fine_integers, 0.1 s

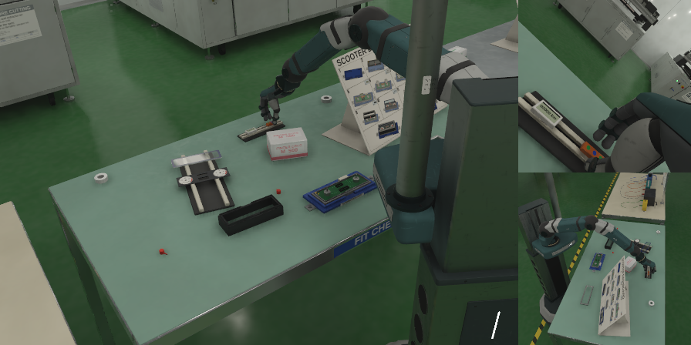R 681 412 35, 2 2 -100, 85 53 3, 22, tips 15 28 124, 24 65 125, 7 65 125. Base. Camera -883 443 871, 83 1 -56, -3 -100 -7
68139,41232,3546,15156,27386,452,2198,1526,2815,12434,2379,6503,12538,662,6524,12512,0,0,0

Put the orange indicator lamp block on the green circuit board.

68098,41246,2689,15168,27364,432,2184,1518,2844,12399,2380,6505,12540,660,6515,12507,0,0,1
